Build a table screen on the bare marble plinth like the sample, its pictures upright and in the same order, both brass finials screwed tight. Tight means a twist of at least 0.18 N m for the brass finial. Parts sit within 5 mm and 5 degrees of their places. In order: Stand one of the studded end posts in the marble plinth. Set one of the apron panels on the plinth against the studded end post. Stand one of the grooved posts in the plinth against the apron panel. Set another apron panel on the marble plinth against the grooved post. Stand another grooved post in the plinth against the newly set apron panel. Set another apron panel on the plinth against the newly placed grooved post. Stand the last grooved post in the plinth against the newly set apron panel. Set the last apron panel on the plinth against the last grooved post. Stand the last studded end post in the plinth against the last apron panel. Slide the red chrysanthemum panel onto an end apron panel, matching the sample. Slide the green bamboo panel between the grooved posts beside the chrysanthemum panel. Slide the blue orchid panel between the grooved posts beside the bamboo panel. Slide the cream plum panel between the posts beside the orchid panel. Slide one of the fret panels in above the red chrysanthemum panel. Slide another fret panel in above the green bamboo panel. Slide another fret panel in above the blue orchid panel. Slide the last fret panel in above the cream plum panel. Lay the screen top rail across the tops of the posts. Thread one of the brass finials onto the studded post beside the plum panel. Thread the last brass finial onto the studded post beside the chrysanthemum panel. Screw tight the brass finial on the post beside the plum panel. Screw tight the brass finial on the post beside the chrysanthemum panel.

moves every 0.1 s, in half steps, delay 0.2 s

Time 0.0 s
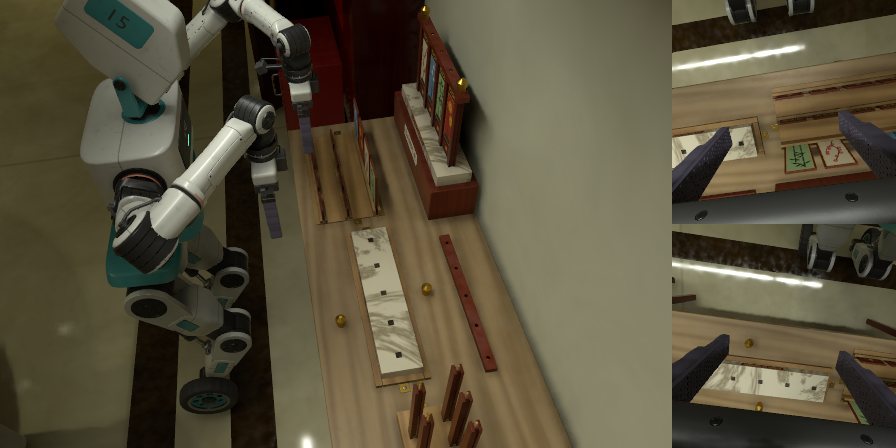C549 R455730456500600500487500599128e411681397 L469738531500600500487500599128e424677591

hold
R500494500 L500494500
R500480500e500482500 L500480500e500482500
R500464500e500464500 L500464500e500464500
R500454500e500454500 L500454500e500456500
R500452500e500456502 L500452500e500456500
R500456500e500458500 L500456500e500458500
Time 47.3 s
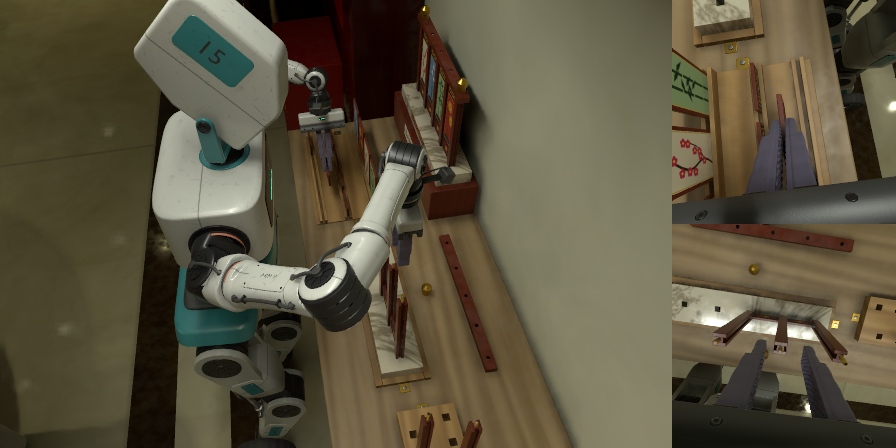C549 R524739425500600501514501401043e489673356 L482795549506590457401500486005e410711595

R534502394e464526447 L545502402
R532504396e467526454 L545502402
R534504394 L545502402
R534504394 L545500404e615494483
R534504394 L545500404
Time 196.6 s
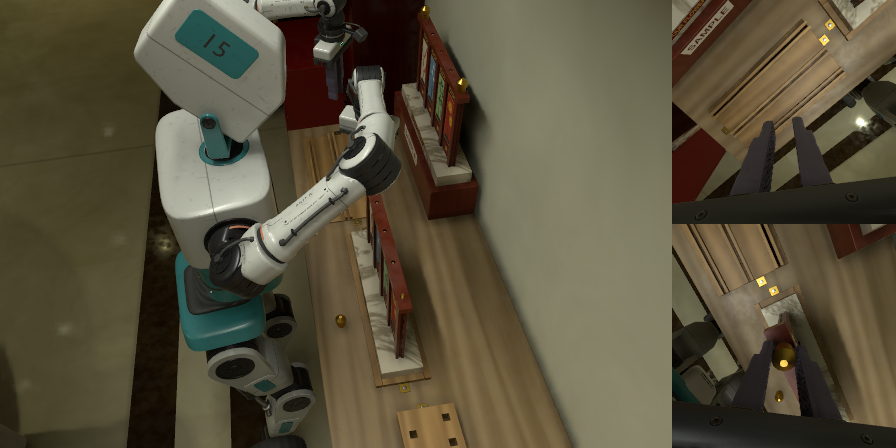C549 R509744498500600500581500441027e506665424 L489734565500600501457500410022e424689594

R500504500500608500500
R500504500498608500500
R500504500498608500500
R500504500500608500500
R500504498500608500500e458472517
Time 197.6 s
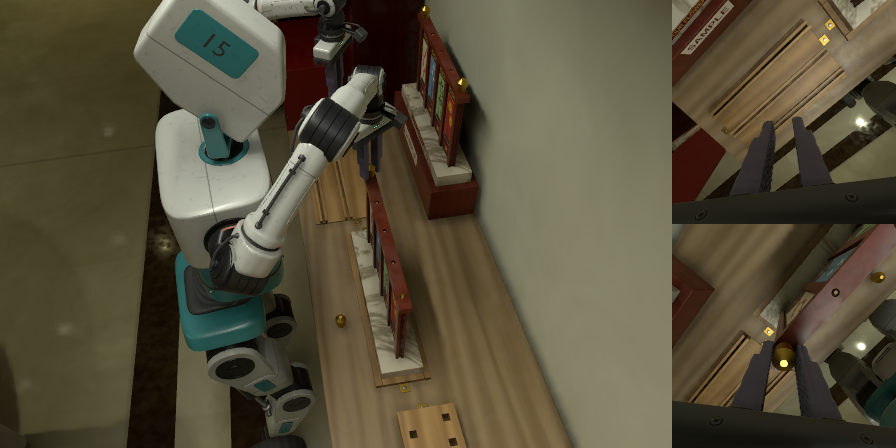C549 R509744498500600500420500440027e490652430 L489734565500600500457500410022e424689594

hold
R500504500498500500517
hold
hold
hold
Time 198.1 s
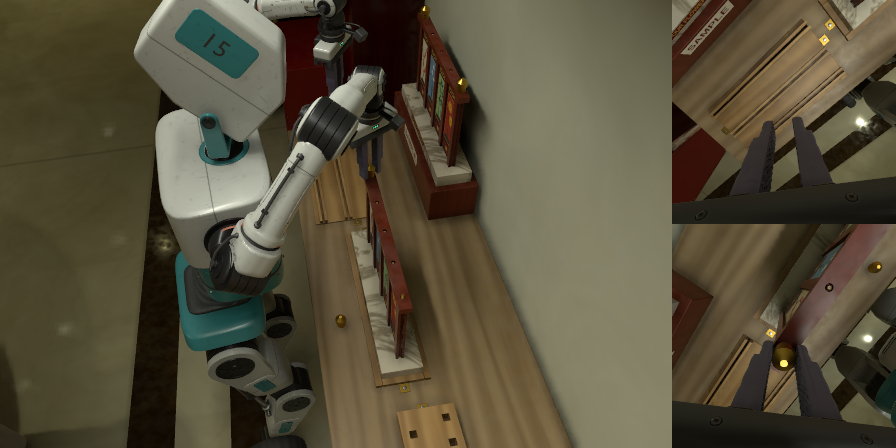C549 R509744498500600500417500444027e489651430 L489734565500600501457500410022e424689594

R500502500500498500500
hold
hold
R500488500
R500472498
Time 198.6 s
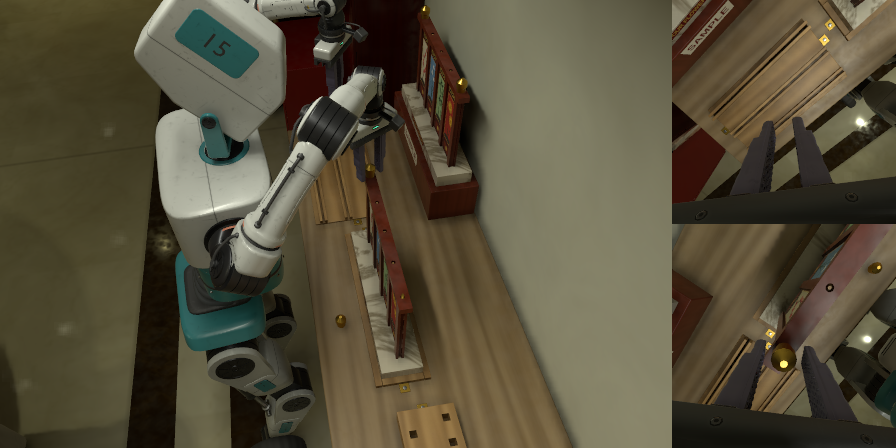C549 R509745498500600500418500443044e490651430 L489734565500600500457500410022e424689594

R504452489500496500500
R507442471500490500500
R514458440500478500500
R523480411500468500500
R528494397500464502500
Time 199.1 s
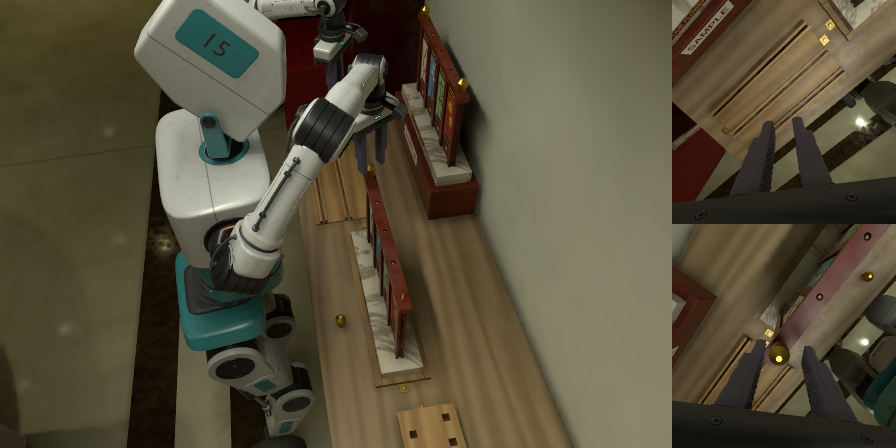C549 R510734491501600500423501436044e489647421 L489734565500600500457500410022e424689594

R526496395498464502500
R526498397498462500500
R526498397500462500500e518522394
R526496395498462500500e521536392
R528496395498464500500
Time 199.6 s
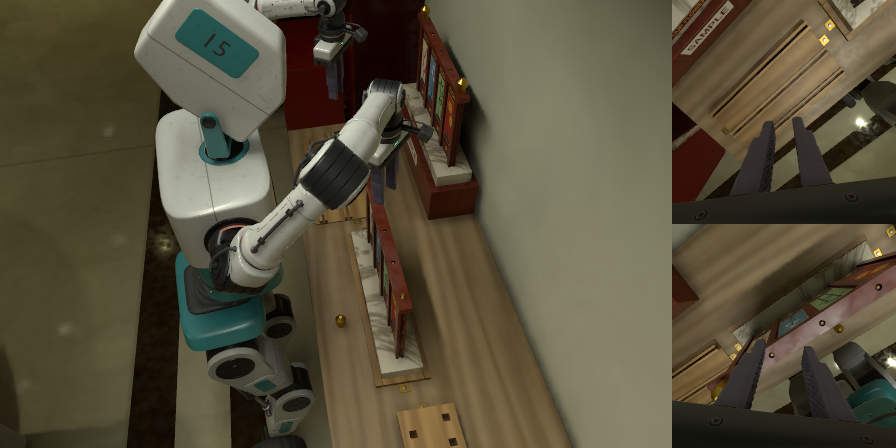C549 R517732463500600501450501413044e494649393 L489734565500600500457500410022e423689594

R528498395498464500500
R526496397498462500500e502554403
R526496397498462500500
R528498395498464502500
R528496395498464502500
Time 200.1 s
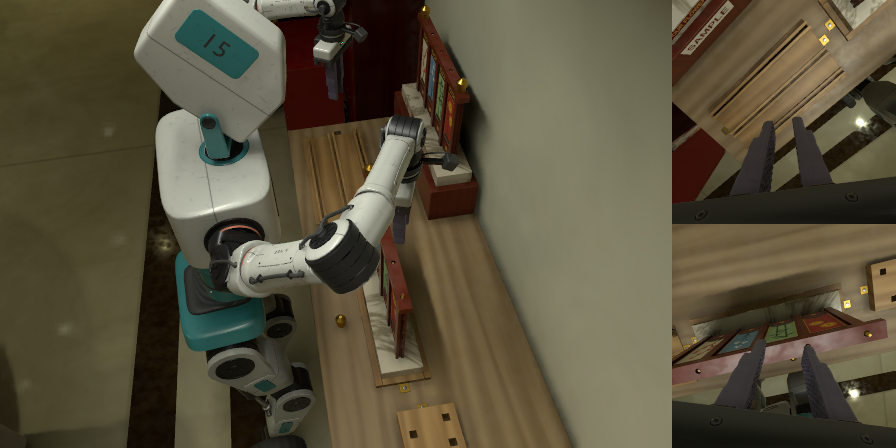C549 R524731437501600501480501402044e495659370 L489734565500600500457500410022e424689594

R528496395498462500500
R528496395498462500500
R528496397498464500500e471544446
R527496403498466500500e473538457
R523496415498470500500e477534466
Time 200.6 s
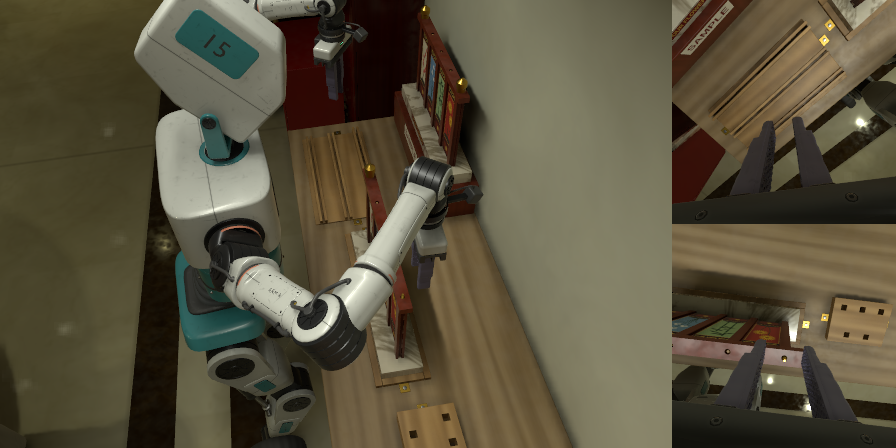C549 R531731408500600501515501401044e489674349 L489734565500600500457500410022e424689594

R517496438498478500500
R510498463498486500500
R507498483
hold
hold
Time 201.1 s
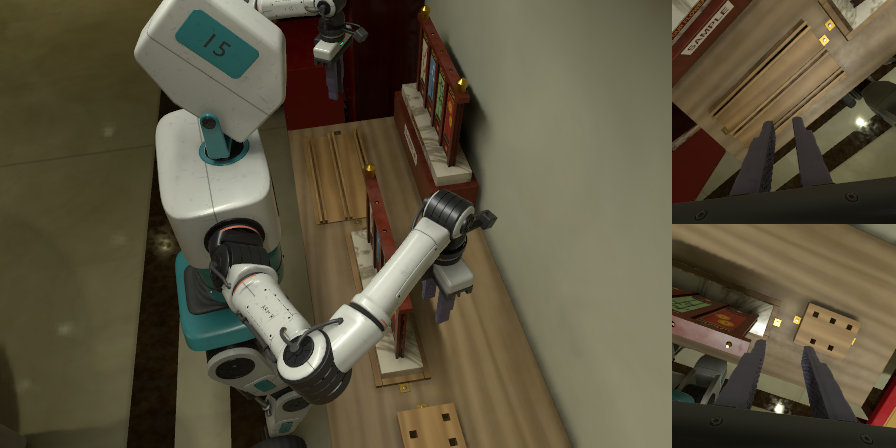C549 R535730391500600501535501406044e483683340 L489734565500600500457500410022e424689594

R500500502500500500500
B499500499
B491500491
B480500479
R494498497 B474501473
B480501480
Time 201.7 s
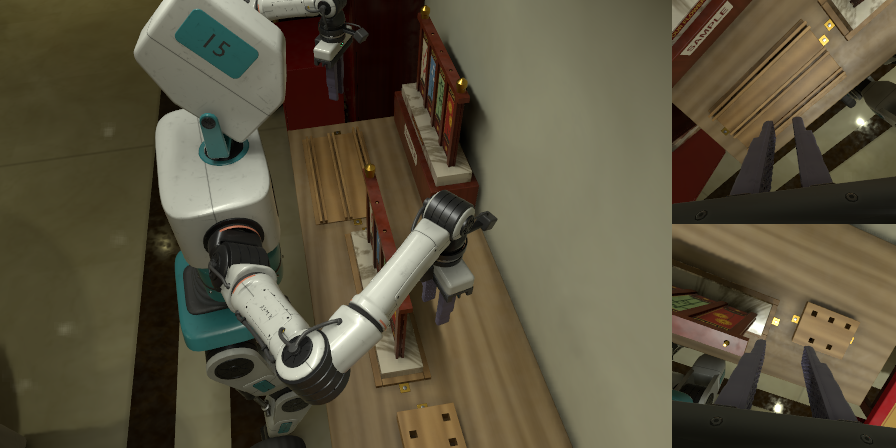C549 R533730389500600500534500406044e476683338 L489734563499600500455500411022e424689592

hold
hold
hold
hold
hold
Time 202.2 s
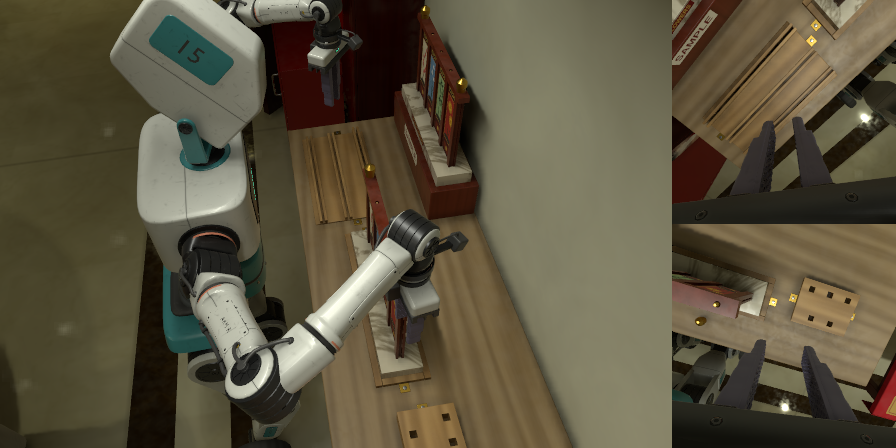C549 R522730382500600500529500404044e467683334 L487734558499600501451500413022e424689591

hold
hold
R497500506500496500503
R492500511500490500500
R484500522500482500500
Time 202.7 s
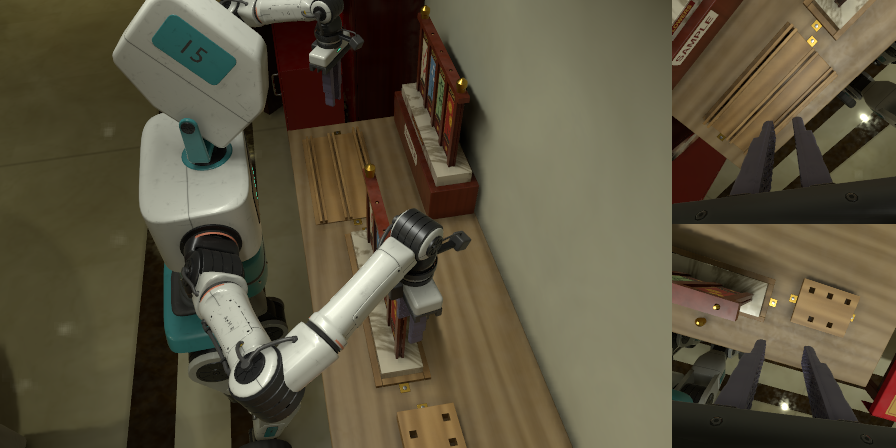C549 R522730382500600500530500405044e467683334 L487734558500600501451500413022e424689591

R478500533500474500500
R475500540500468500500
R472500544500464500500
R472500544500462500500
R470500544500464502500
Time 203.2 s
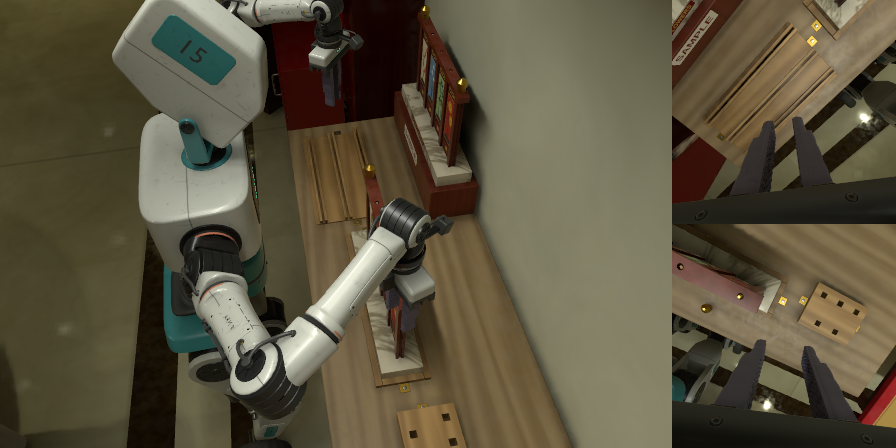C549 R518730388500600500547500412044e468682335 L487734558500600501451500413022e424689591

R470500546502464502500
R472500544502464500500e507480515
R473504542500464500500
R473508540500464500500
R477512539502462500500
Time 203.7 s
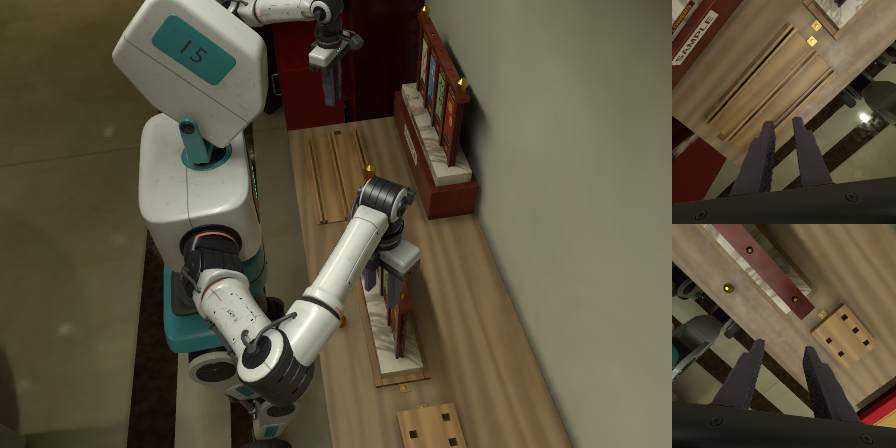C549 R509730402500600500577500436047e471677340 L487734558500600501451500413022e424688591

R478518535502462500500
R478524531500464502500
R481526529500464502500
R483532528502464500500
R486538524502464500500e511502508
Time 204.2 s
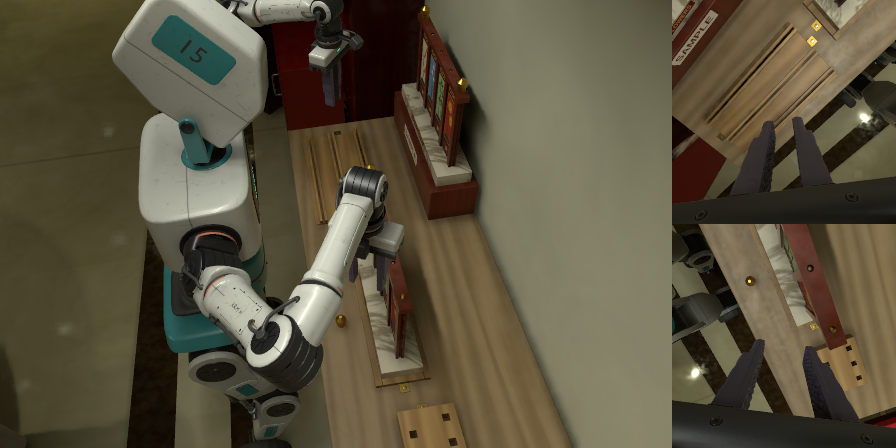C549 R504734411500600500593500463047e474676342 L487734558500600501451500413022e424689591

R486542520500464500500
R487546518500464500500
R489548518502464500500
R489548518502464500500
R489548518500464500500
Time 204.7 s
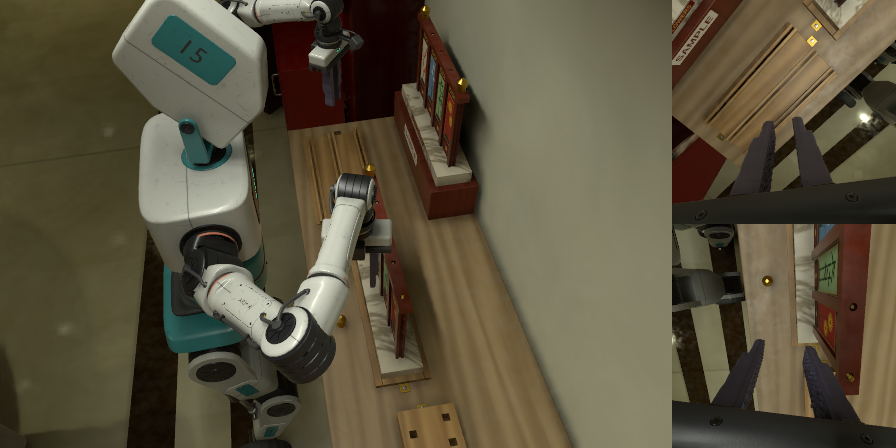C549 R499746418500600500600500501047e480678346 L487734558500600500451500413022e424689591

R489548518500462500500
R489548516500464500500e520508514
R489548516500464500500e520506516
R489548518502464500500e521510518
R487548518502464500500
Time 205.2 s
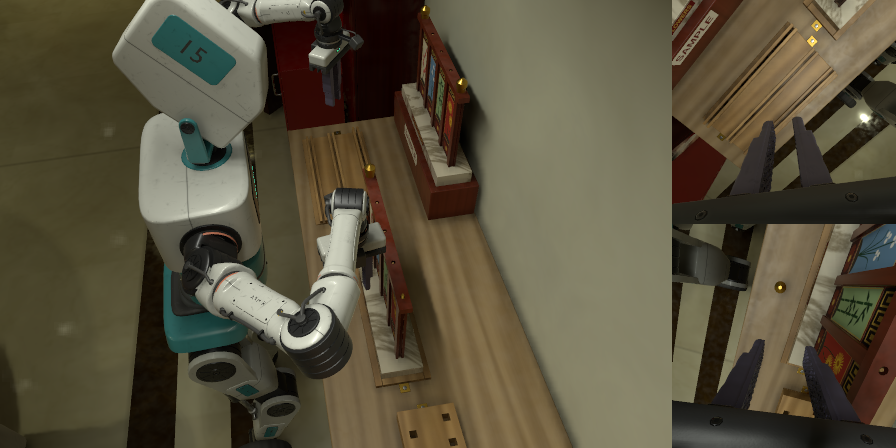C549 R496759422500600499594500535047e486680350 L487734558500600501451500413022e424689591

R489548518500464500500
R489548518500464500500
R489548518500464500500
R487548516502464500500
R489548516502464500500
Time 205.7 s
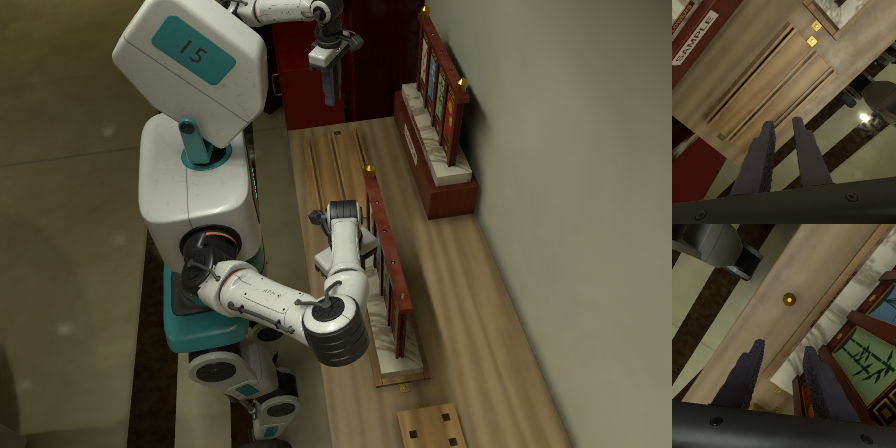C549 R493773428500600500576501565047e493684357 L487734558500600501451500413022e424689591

R489548516500464500500
R489548518500464500500e524514535
R489548518500464500500
R489546518500462498500
R489546516502464498500
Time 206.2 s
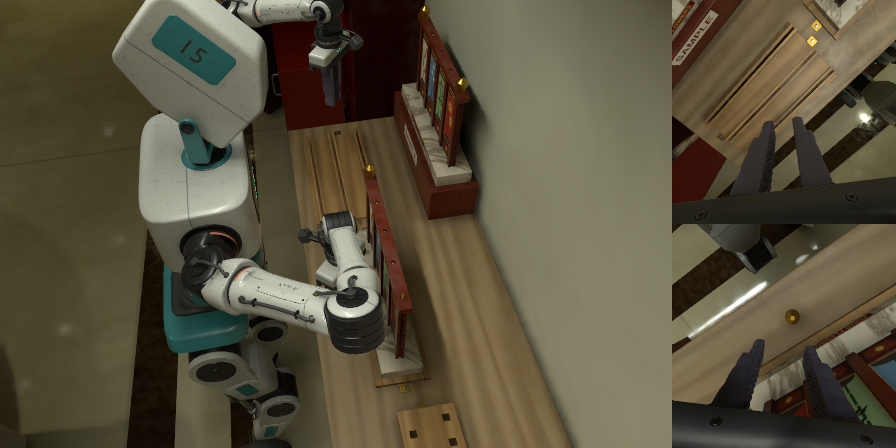C549 R490786432500600500550501587047e500690365 L487734558500600501451500413022e424689591

R491548515502470500500
R492548511500476500500
R495540505500486500500
R497530504
R500516500
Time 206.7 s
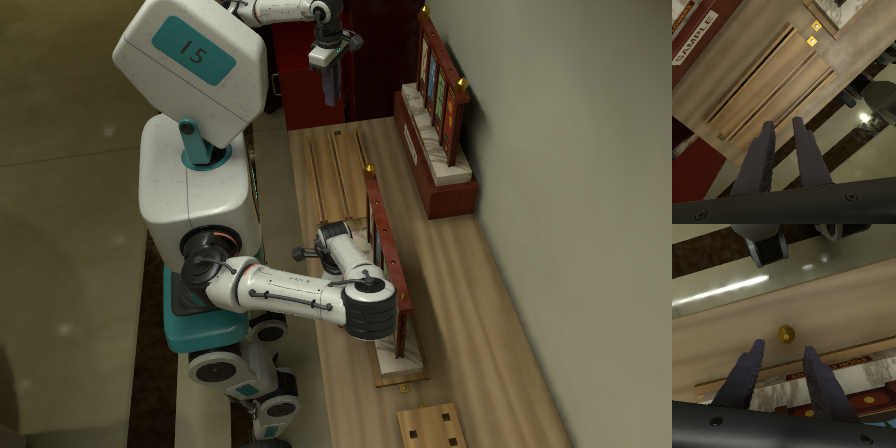C549 R487799436500600500523500597047e505697372 L487734558500600501451500413022e424689591

hold
hold
hold
R500508502
R500518502
R500534502e507516515
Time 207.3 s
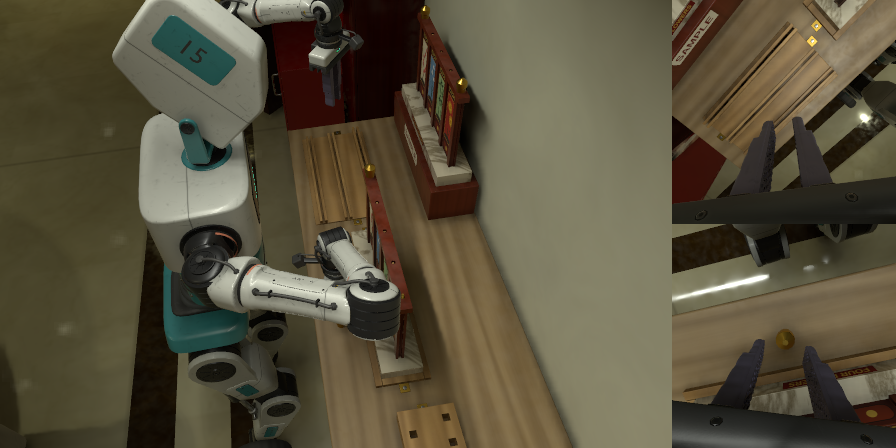C549 R487802436500600500523500597047e506699373 L487734558500600501451500413022e424689591

R498546502e508530514
R500550502e505546505
R500548500e502552498
R500536500e500540498 Le500500500
R500524500
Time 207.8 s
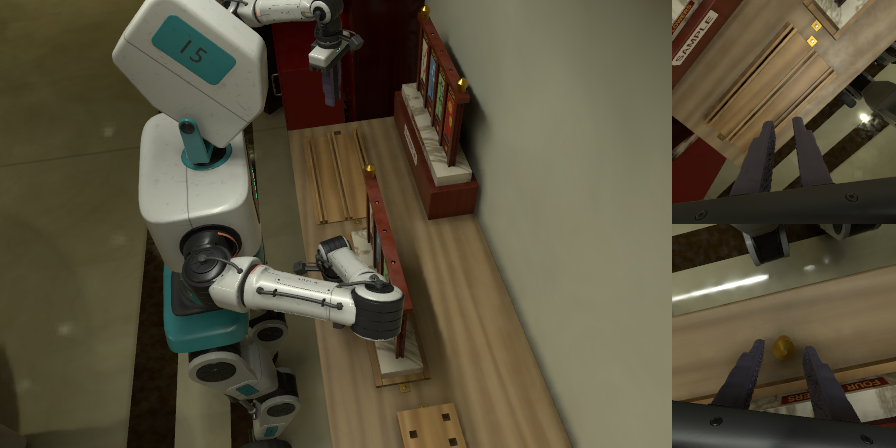C549 R487813437500600500523500597047e507709375 L487734558500600501451500413022e424689591

hold
R500504500
R500500500
hold
R500500500500500500460
R500500500500500500460
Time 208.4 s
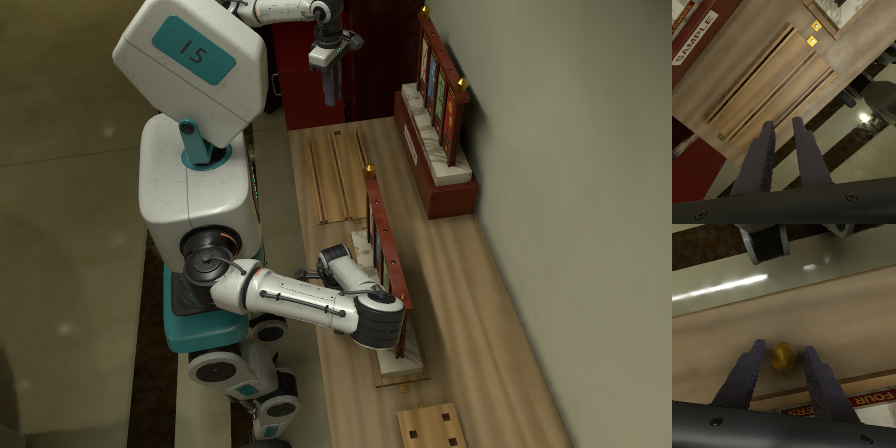C549 R487817437500600500523500597047e507712375 L487734558500600501451500413022e424689591

R500500500500500500460
R500500500500500500462
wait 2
R500498500
R500486500
R500470500500498500500
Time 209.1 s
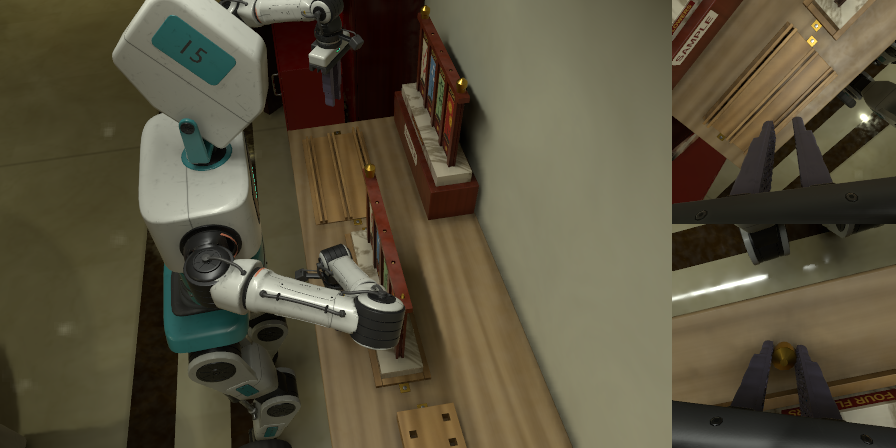C549 R487817437500600500523500597027e507712375 L487734558500600501451500413022e424689591

R505446497500494500500
R511422494500490500500
R518406489500484500500
R523400486500480500500
R525396484498476500500e470432460
